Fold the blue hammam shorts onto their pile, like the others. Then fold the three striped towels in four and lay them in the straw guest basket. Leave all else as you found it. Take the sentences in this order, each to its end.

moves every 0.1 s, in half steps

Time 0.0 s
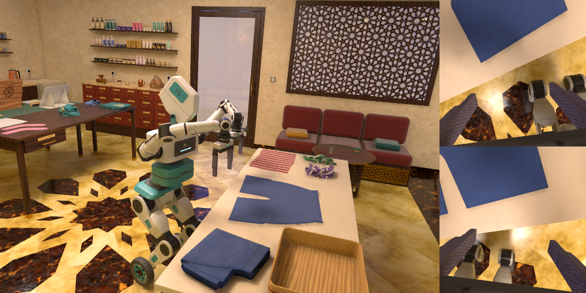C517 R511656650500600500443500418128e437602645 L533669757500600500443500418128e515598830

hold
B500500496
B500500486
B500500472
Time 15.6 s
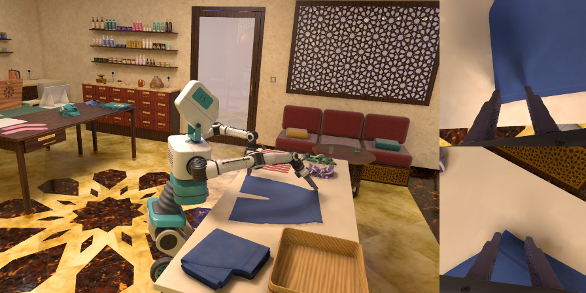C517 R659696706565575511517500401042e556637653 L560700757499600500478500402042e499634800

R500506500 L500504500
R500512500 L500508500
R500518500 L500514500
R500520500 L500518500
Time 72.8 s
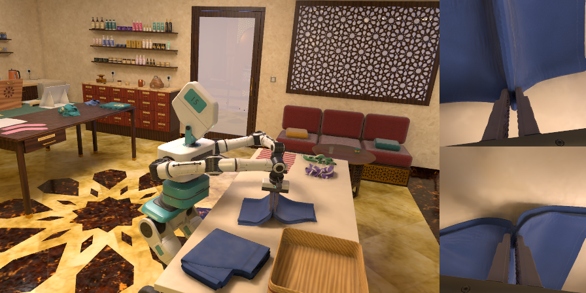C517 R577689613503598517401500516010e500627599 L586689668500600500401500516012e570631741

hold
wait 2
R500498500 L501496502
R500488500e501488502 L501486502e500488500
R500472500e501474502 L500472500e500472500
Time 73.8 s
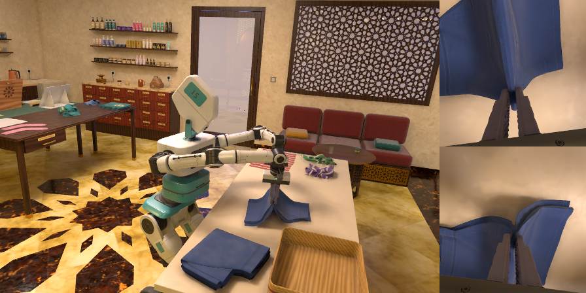C517 R577677613503598517401500516010e500617599 L586678668500600500401500516012e570622741

R499468498e502466499 L500466500e500464500
R499464498e500464500 L500464500e500464500
R499464498e500466500 L500464500e500466500
R500468500e500468500 L500468500e501468502
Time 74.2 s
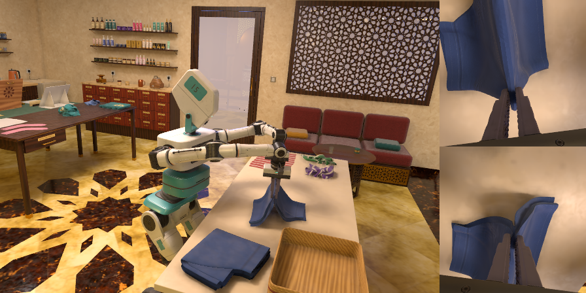C517 R577670613503598517401500516010e500610599 L586670668500600500401500516012e570614741

R500468500e501468502 L500468500e501466502
R499468498e500466500 L501468502e501466502
R499466498e500466500 L501466502e501466502
R500466500e500466500 L500466500e501466502
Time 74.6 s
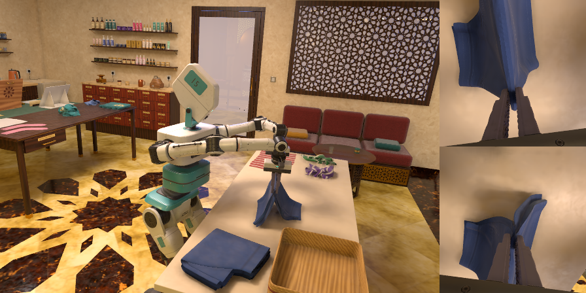C517 R577663613503598517401500516010e500602599 L586663668500600500401500516012e570607741

R500466500e501466502 L498466501e500466500
R500468500e501468502 L498466501e500468500
R499474498e500470497 L500474500e501470502
R499488498e501478494 L500488500e501478502
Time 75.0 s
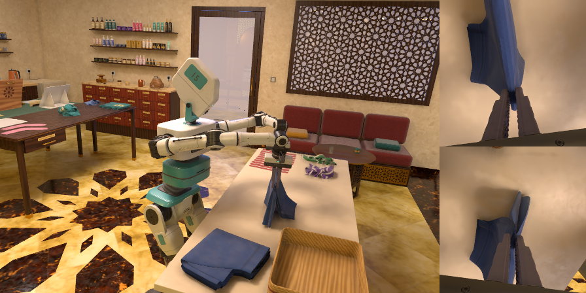C517 R577657613503598517401500516010e500595599 L586657668500600500401500516012e570600741

hold
L501500502
R500498500
hold
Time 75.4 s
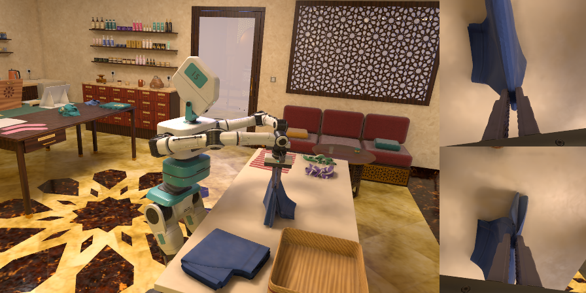C517 R577657613503598517401500516010e500594599 L586657668500600500401500516012e570599741

hold
hold
hold
hold
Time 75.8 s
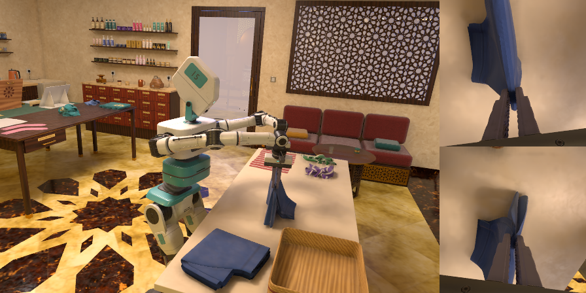C517 R577657613503598517401500516010e500594599 L586657668500600500401500516012e570599741

hold
hold
hold
hold
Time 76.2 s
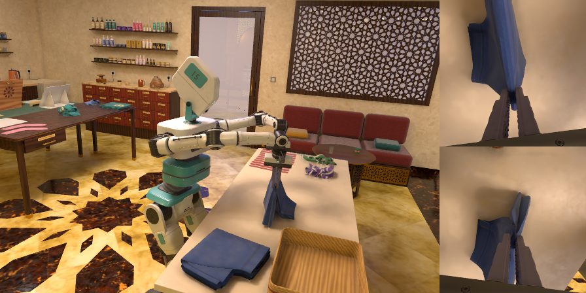C517 R577657613503598517401500516010e500594599 L586657668500600500401500516012e570599741

hold
hold
hold
hold
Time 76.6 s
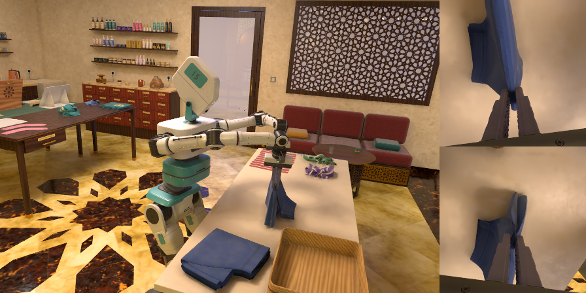C517 R577657613503598517401500516010e500594599 L586657668500600500401500516012e570599741

hold
hold
hold
hold
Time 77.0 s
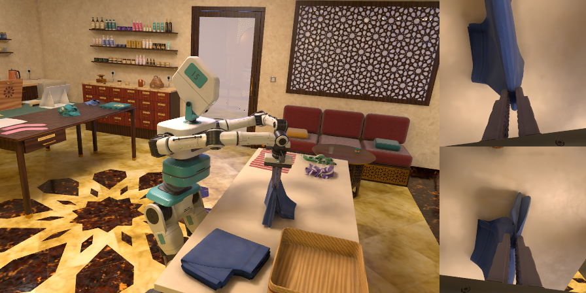C517 R577657613503598517401500516010e500594599 L586657668500600500401500516012e570599741

hold
hold
hold
hold
